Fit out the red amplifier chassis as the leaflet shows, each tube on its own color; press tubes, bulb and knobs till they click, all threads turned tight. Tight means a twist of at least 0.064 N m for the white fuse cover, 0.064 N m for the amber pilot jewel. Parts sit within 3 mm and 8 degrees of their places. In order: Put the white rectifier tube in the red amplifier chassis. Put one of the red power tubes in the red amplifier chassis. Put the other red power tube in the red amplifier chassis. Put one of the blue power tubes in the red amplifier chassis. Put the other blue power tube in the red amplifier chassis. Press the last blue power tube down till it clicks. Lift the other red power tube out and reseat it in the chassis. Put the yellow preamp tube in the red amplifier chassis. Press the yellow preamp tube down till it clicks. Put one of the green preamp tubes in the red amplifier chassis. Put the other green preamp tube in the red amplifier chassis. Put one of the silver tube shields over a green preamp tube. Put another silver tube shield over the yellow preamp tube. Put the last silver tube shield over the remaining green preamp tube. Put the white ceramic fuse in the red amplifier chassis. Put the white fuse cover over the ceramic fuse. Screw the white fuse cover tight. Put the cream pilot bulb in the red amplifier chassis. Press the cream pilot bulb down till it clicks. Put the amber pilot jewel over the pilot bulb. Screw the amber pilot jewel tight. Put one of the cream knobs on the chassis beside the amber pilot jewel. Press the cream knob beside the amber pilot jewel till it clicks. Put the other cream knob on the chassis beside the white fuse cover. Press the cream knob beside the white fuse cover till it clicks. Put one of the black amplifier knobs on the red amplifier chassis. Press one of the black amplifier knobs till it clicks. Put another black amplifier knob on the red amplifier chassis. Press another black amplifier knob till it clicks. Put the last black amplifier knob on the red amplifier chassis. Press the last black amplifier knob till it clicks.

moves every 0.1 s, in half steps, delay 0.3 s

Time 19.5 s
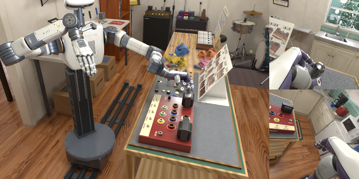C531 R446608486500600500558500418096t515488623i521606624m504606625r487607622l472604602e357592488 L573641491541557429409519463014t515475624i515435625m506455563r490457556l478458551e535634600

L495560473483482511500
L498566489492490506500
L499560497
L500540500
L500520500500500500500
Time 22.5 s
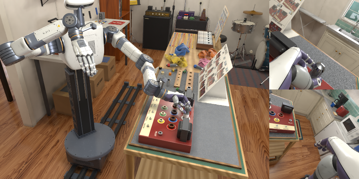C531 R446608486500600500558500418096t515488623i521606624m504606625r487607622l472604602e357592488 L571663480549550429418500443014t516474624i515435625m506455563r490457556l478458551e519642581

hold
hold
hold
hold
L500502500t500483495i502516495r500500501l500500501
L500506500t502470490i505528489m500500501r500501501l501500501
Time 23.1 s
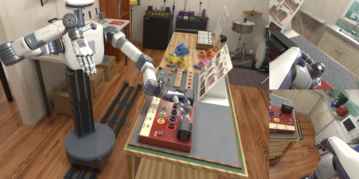C531 R446608486500600500558500418096t515488623i521606624m504606625r487607622l472604602e357592488 L571663480549550429418500443014t516474624i515435625m506455563r490457556l478458551e519642581

L500508500t504460482i508538481
L502512501t504460482i508538480
L502514501i507539480m500500499r500499499
L502518501l500500499
L502520501
L502522501
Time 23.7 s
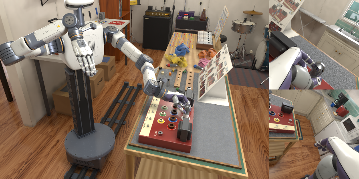C531 R446607486500600500558500418096t515488623i521606624m504606625r487607622l472604602e357592488 L571664480550550429418500443012t517472624i515435625m507455564r490457557l479459552e518642581

L503524499
L503528499
L501530498
L502532501
L502536501
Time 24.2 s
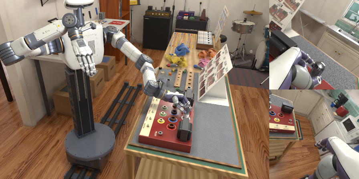C531 R445607486500600500558500418096t515488623i521606624m504606625r487607622l472604602e357592488 L571664480550549428418500443012t518472624i516435625m507455563r490457556l478459551e518643581

L502538501
L503540499
L504542499
L505504498501500503500
L505504498503500503500
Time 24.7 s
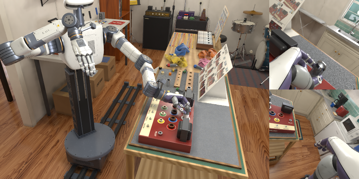C531 R445607486500600500558500418096t515488623i521606624m504606625r487607622l472604602e357592488 L571665480550548428418500443012t521472624i516435625m507455563r490457556l478459551e518643581

hold
hold
hold
hold
L503502499500500500500
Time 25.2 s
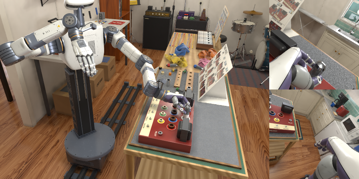C531 R446607486500600500558500418096t515488623i521606624m504606625r487607622l472604602e357592488 L571665480550549428418501443012t519472624i515435625m507455563r490457556l478459551e518643581

hold
Lt502462482i508540478
hold
L500500500
hold
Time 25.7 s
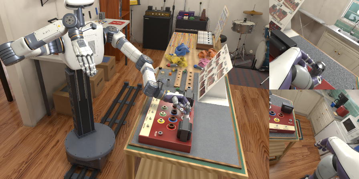C531 R446608486500600500558500418096t515488623i521606624m504606625r487607622l472604602e357592488 L571665480550549428418501443012t519472624i515435625m507455563r490457556l478459551e518643581

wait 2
L500502500t502470488i506532486
L502506501501500503500t501489497i502511497
L504510501501498504500t500501500i500499500
Lt500503500i500497500
Lt499504500i500495500
Lt497508500i500491500m500501505r500502503l500500503
Lt496507500i500494500m500502507r500501503l500501503
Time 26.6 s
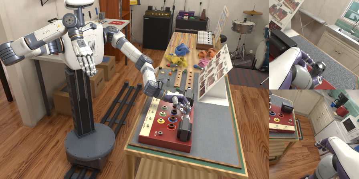C531 R446607486500600500558500418096t515488623i521606624m504606625r487607622l472604602e357592488 L571665480549550429418500443014t520474624i515434626m507455563r490457556l478459551e518643581

Lt497503500m500501507r500502506l501502506
Lm500500506r500501504l500501503
hold
L500500500m500499503r500500502l500500502
hold
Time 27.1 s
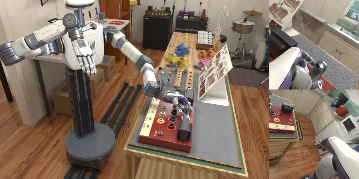C531 R446608486500600500558500418096t515488623i521606624m504606625r487607622l472604602e357592488 L571666480549550429418499442026t516482624i515425626m507457570r490458560l478460554e518643581

Lr500500502
Lr500500502l500500501
hold
L500500500l501500501
L499496502r500501501
L499474502
L499450502
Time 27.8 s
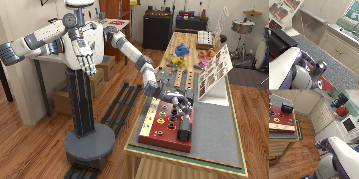C531 R446608486500600500558500418096t515488623i521606624m504606625r487607622l472604602e357592488 L571666480549550429418499443026t516481624i515425626m507456574r490459565l478460559e518643581

L501424503503504499500
L501418509504508499500
L503432533507518498500e550480552
L506454560512528496500
L510472584515536495500
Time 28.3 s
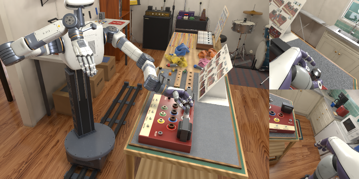C531 R446608486500600500558500418096t515488623i521606624m504606625r487607622l472604602e357592488 L571655480548551429417500444026t516481624i515425626m507456574r490460566l479460559e520641581

L509480594515538495500
L509484605515538495500
L506486608517536495500e548480645
L507490613517536495500i500501500e539468648
L508492615514536496500e526462654
